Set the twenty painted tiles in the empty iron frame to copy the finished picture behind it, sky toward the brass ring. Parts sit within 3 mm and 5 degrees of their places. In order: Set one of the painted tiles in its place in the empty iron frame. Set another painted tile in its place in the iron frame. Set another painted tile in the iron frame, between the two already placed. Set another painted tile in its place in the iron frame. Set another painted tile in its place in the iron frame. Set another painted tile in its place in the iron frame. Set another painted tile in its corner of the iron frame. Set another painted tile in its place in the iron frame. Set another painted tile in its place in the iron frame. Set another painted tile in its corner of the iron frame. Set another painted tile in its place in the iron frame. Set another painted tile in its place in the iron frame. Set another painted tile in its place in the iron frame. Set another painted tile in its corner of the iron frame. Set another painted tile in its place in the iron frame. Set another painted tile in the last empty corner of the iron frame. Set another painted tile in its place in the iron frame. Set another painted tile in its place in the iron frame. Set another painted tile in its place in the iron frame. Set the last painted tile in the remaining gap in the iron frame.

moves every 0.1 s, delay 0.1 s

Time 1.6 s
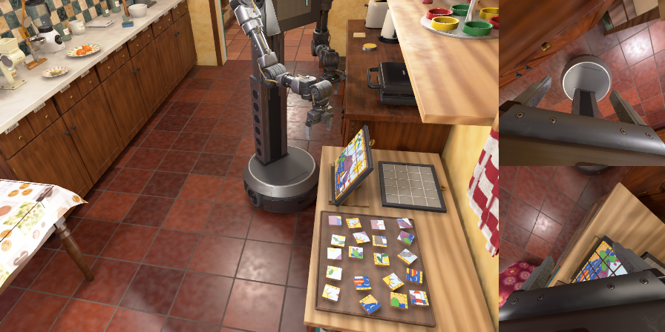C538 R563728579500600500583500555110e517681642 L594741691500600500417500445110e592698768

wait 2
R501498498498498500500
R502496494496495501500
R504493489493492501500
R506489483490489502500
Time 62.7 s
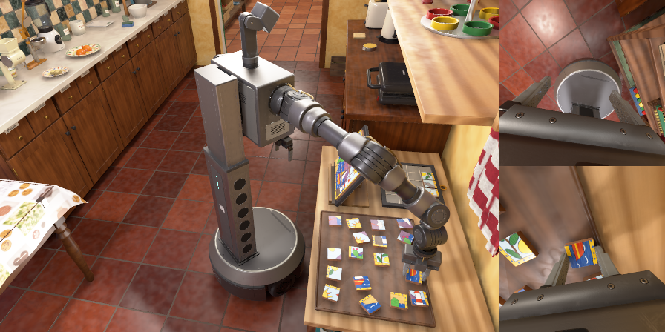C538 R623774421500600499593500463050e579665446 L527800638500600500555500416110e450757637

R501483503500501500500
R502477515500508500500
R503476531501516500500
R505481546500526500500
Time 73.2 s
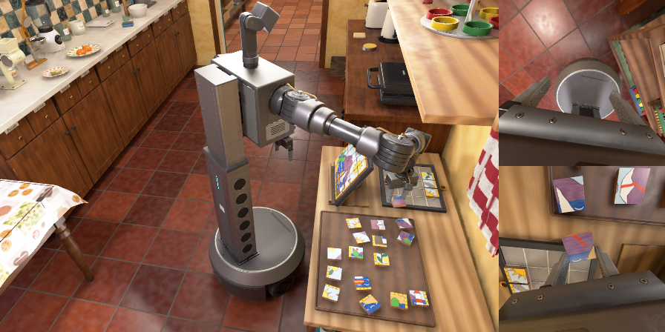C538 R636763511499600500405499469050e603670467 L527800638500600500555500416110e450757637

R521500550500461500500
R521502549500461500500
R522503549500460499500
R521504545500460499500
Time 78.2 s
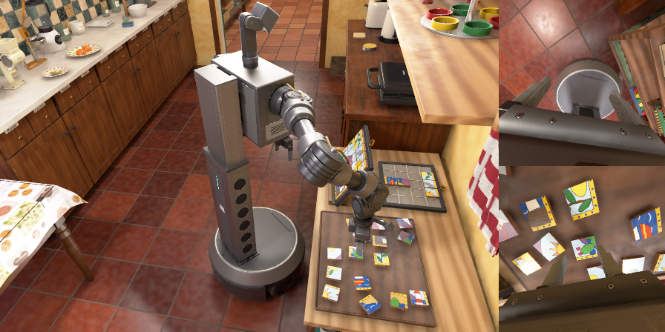C538 R580767448501600500477500403057e538654434 L527800638500600500555500416110e450757636

R498507498
hold
hold
hold
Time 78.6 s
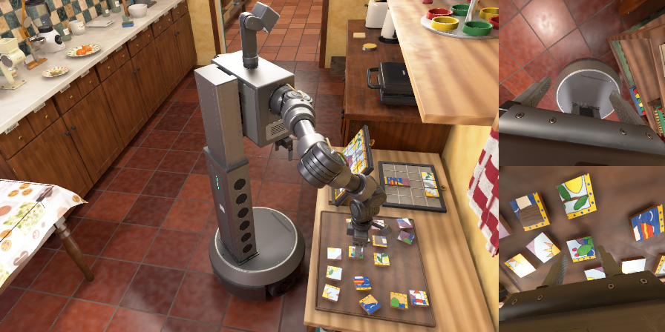C538 R580768448501600500477500403057e538655434 L527800638500600500555500416110e450757636

R499506500500500501500
R499513500
R500515501
R501512500
R500508501
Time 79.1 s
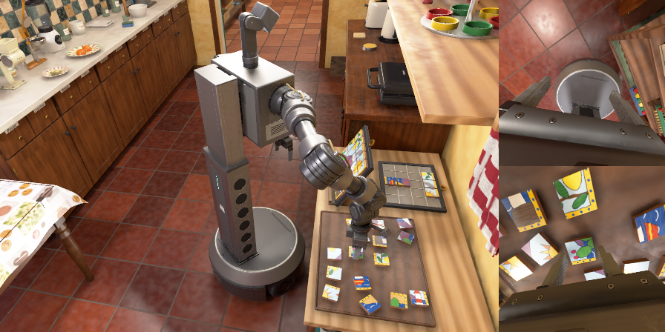C538 R580772448500600500477500403057e541657434 L527800638500600500555500416110e450757637

R500504500
hold
hold
R500500500
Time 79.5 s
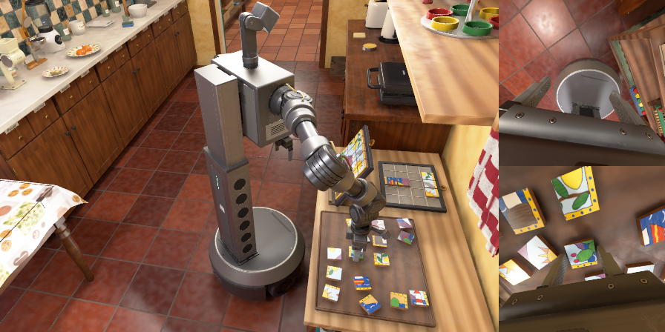C538 R580774448500600500477500403057e541658434 L527800638500600500555500416110e450757636

R500500500500500500490
hold
hold
R500500500500500500495
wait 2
R500491500
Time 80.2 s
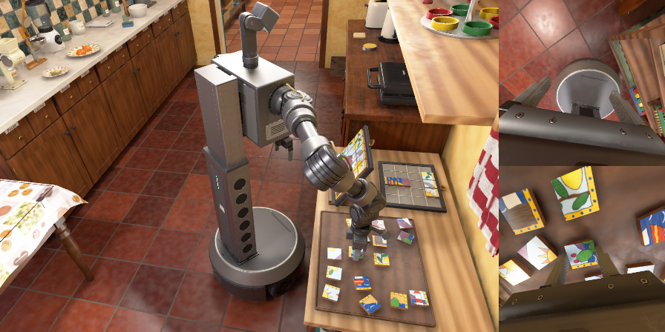C538 R580774448500600500477500403050e541658434 L527800638500600500555500416110e450757637

R502482502e494494500
R511476508500504500500
R524476518500509500500
R541481530500514500500
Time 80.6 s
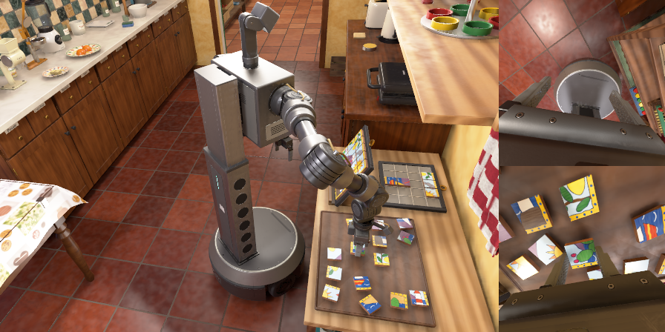C538 R584766450500600500472500404050e542655434 L527800638500600500555500416110e450757637

R551488540500517501500e549509509
R555495547500519501500e558517514
R553498550499520500500e559518518
R549499554499520500500
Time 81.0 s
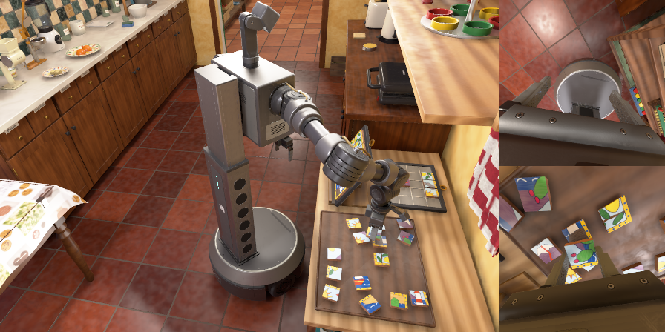C538 R604764466499600500450500413050e562660439 L527800638500600500555500416110e450757637

R546499557500521500500
R543499559500521500500
R541500561500521499500
R538500563500520499500
